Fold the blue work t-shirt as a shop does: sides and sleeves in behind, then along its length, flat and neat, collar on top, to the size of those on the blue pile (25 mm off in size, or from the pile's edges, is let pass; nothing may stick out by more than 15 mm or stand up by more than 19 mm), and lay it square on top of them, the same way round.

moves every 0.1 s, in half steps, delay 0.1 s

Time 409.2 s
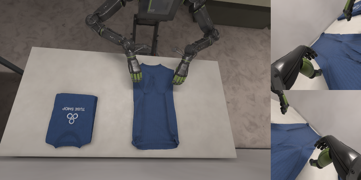C571 R521704342511594467531465412050t515515624i521580625m504580625r487580622l472582610e447674424 L589704341488594468533534588050t515486624i521421625m504421625r487420622l472418609e663683423

B470499499
B481499500
B492499500
hold
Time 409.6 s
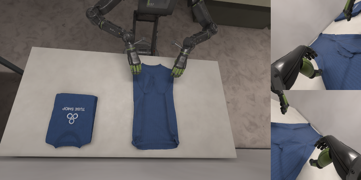C571 R520704352511594467531465412050t515515624i521580625m504580625r487580622l472582610e446674433 L588704351488594468533534588050t515486624i521421625m504421625r487420622l472418609e662683433

hold
hold
hold
hold
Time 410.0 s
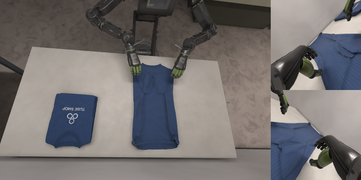C571 R520704351511594468531466411050t515515624i521580625m504580625r487580622l472582610e446674433 L588705350488594468533534588050t515486624i521421625m504421625r487420622l472418609e662683432

hold
hold
hold
hold
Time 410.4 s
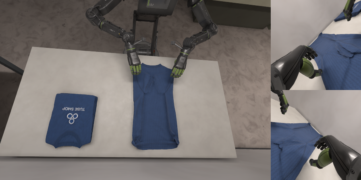C571 R520704351511594468531466411050t515515624i521580625m504580625r487580622l472582610e446674433 L588704350488594468533534588050t515486624i521421625m504421625r487420622l472418609e662683433

R497498501t500505500i500495500m500495500r500495500l500497500 L481506510503498499500t500495500i500505500m500505500r500505500l500505500
R493496502502498501500 L460514518505496498500i500502500m500501500
R491498501504498501500t500501500i501500500m501500500l500495500 L446520521508494496500i500504500m500504500
R489498500504498501500t500506500i500498500m500499500 L442524520510494497500t500494500i500503500
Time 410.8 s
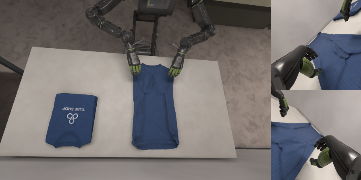C571 R519704351511594469532467411043t515518624i521576625m504576625r487576622l472579610e445673434 L581707353490595471531530590043t515481624i521424625m504423625r487425622l472423609e657686430

R489498500504498501500t500499500i500499500m501500500 L442528520511494498500t500501500i500501500m501500500
R491498501504496501500t500506500i500496500m500497500 L447528519511492498500t500494499i500504499m500502499
R493498502505496504500t500499500i500500501m499500500 L452528515512492496500t500502500i500499500m500501500
R491498501505496504500i500499500m500499500 L460530511512492496500i500499500m500501500
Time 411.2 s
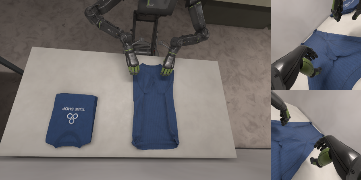C571 R517704351510596473535471411038t515522624i521574626m504575625r487575622l472577610e445671434 L569714357494598480526521594036t515478624i521427625m504426625r487425622l472423609e646690425

R493498502504496501500i500501500 L473530505510494497500
R492498504504496501500i500500499m500499500 L482532498507496498500
R494500504 L487532493507496498500
R495500502504498501500 L490530492504496499500e481502493
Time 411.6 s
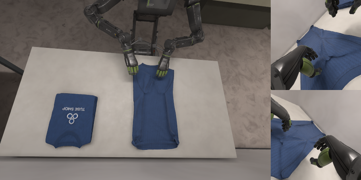C571 R515705351510596476537474411040t515520624i521574625m504574625r487575622l472577610e444670434 L564722356497599486523514596040t515481624i521425625m504426625r487425622l472423609e639693423

R495502502504496501500 L492526493504496499500
R497500503 L493522495
R497500503 L494518498503500499500
L498514499
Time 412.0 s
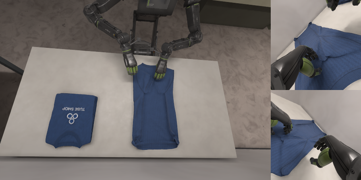C571 R514705351510597477539475411040t515520624i521574625m504574625r487575622l472577610e443669435 L562727355498599489521511597040t515481624i521425625m504426625r487425622l472423609e636693422

R501500503 L500508500502500501500
R501500503 L501508503
hold
hold
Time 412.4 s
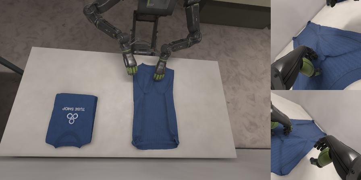C571 R513706351510597477539475411040t515520624i521574625m504574625r487575622l472577610e443669435 L562729355498599490521510597040t515481624i521425625m504426625r487425622l472423609e635694422

hold
L508498503500500500500
L514498503503500499500
L514498503
L512500502503500499500
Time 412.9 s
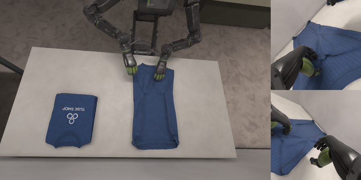C571 R513706351510597477539475411040t515520624i521574625m504574625r487575622l472577610e443669435 L563729355498600491521509597040t515481624i521425625m504426625r487425622l472423609e636694423

L508502503504500499500
L506502502
hold
hold
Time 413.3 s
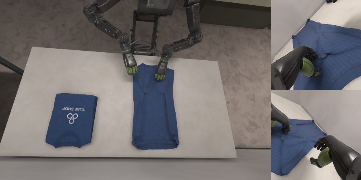C571 R514706351510597477539475411040t515520624i521574625m504574625r487575622l472577610e443669435 L564730355499600493521507597040t515481624i521425625m504426625r487425622l472423609e637694423

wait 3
L502500501i500501500
hold
hold
Li500500501
hold
Lt500495500i500505500m500505500r500505500l500506500
L503498503i500507499
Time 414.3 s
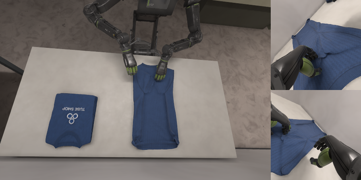C571 R514706351510597477539475411040t515520624i521574625m504574625r487575622l472577610e443669435 L565730355499600493521507597038t515480624i521427626m504427625r487426622l472424609e637694423

L502498505i500507499m500505500r500505500l501506500
L504500508t500496500i500506500m500505500r500505500l501506500
L504500508m500505500r500505500l500505500
L502498507497500501500t500496500i500505500m500505500r500505500l500505500
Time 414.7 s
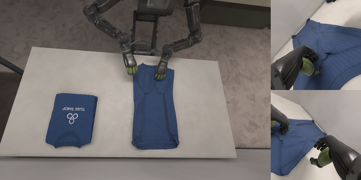C571 R514706351510597477539475411040t515520624i521574625m504574625r487575622l472577610e443669435 L565730356498600493521507597026t515474624i521433626m504434625r487433622l473433609e638694423

L502498507t500496500i500506500m500505500r500505500l500504500
L502500507t500496500i500506500m500505500r500505500l500505500
L502500505t500496500i500506500m500505500r500505500l500504500
L504500506t500496500i500507499m500505500r500505500l500504500
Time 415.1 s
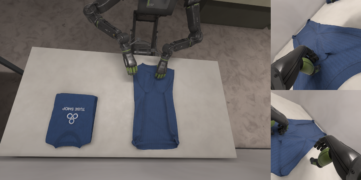C571 R514706351510597477539475411040t515520624i521574625m504574625r487575622l472577610e443669435 L565730357498600492521509597016t515470624i521438626m504440625r487440622l472438609e638694424

L504500508t500495500i500508499m500505500r500505500l500504500
L502500507498500499500t500495500i500508499m500505500r500505500l500505500
L502500507t499495500i500507500m500505500r500506500l500505500
L504500508t499494500i500507500m500506500r500506500l500505500
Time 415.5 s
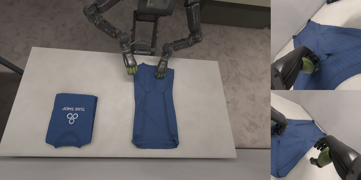C571 R514706351510597477539475411040t515520624i521574625m504574625r487575622l472577610e443669435 L565730358498600491521510597006t516466625i521445627m504445626r487446622l472444609e639695424

L504502508t499494500i500508498m500506500r500506500l500505500
L502502507499500502500t500493499m500507499r500505499l501505500
L502502507t500493498i499505498m500504498l501504500
L502502505498500499500t501486496i498509497m500506497
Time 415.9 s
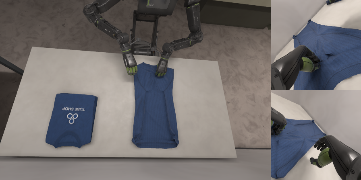C571 R514706351510597477539475411040t515520624i521574625m504574625r487575622l472577610e443669435 L565730359497599490521510597002t515465626i522448626m504448627r487452622l472450609e640695425

Lt501479493i498512496m501507496
Lt502478492i498514495m501508496
Lt502478492
hold
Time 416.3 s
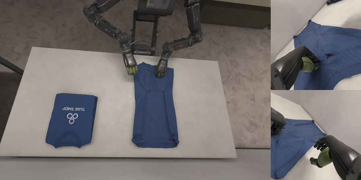C571 R514706351510597477539475411040t515520624i521574625m504574625r487575622l472577610e443669435 L565730359498599489521511597001t515464626i520449626m504448627r487452621l473451609e640695425

L504498501
L504490501
L506478500497500501500
L511466498495500502500
L516460497493500502500
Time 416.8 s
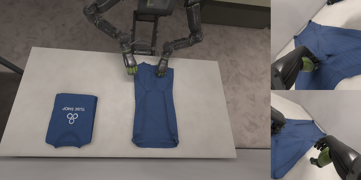C571 R514706351510597477539475411040t515520624i521574625m504574625r487575622l472577610e443670435 L566727359497599488521512597000t515464626i519449626m504448627r487453621l473451609e641694425

L518458498494500500500
L520458497496500501500
L521460495495500502500e520480497
L518468496
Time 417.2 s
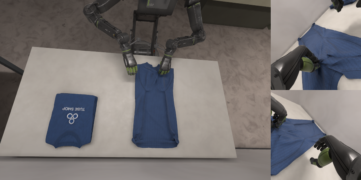C571 R514706351510597477539475411040t515520624i521574625m504574625r487575622l472577610e443670435 L570719358497599484521516596000t515464626i519449626m504448627r487453621l473451609e645691425

L511482500
hold
hold
hold
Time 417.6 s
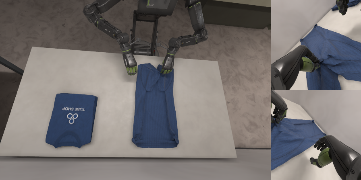C571 R514706351510597477539475411040t515520624i521574625m504574625r487575622l472577610e443670435 L572716357496599483521517596000t515464626i519449626m504448627r487453621l473451609e646690424

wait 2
R516502516500498500500t500503500i500498500m500497500r500496500l500498500
R532508530500496500500t500504500i500496500m500495500r500494500l500497500
R541512540500494500500t500504500m500495500l500497500
R546514544500494500500t500504500i500497500m500495500r500494500l500496500 L501498503
